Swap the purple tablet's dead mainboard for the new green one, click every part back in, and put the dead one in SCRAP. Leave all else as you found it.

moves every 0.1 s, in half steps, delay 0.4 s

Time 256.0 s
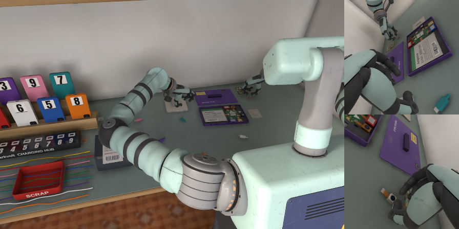C539 R602666499500600500403500525005t515527590i515552592m506537563e660615431 L520650458516598508414518453019t514483590i514438591m506463562e464619379

hold
hold
Rt500505500i501494499
hold
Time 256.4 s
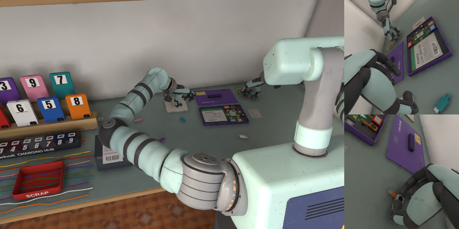C539 R602668498500600500403500525005t515526590i515552592m506537563e661617431 L520650458516598508414518453019t514483590i514438591m506463562e464619379

Ri500495500
Rt500501499i500498499
Rt500503497i500496497m500500498
Rm500500497
R501498498t501505498i501495498
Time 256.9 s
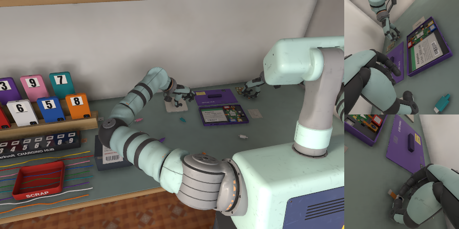C539 R602668498500600500403500525002t515528591i515549593m506537563e661617431 L520650458516598509414518453019t514483590i514438591m506463562e464619379

Rt501506498i501495498m500500497
hold
Rt501507497i501494497m500500497
hold
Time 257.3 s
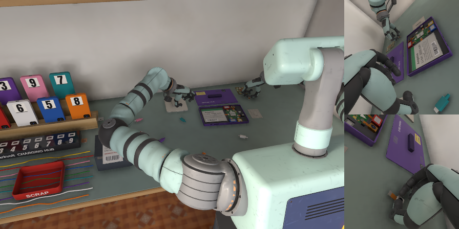C539 R602668498500600500403500525002t514528590i515548592m506537560e661617431 L520650458516598508414518453019t514483590i514438591m506463562e464619379

R501496498t501508497i501492496m500500498
R501492498e491492504
R501484496t501510496i502491495m500500498
R501474496
R498472493501504498500t501511495i502491495m500500498
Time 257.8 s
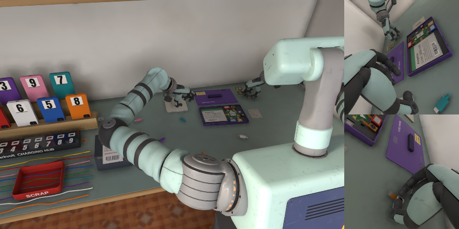C539 R602668498500600500403500525002t515528590i515548592m506537557e661617431 L520650458516598508414518453019t514483590i514438591m506463562e464619379

R493474488501512498500
R489480480500520500500
R485488473500530500500i501490494m500501499
R482496468500534500500
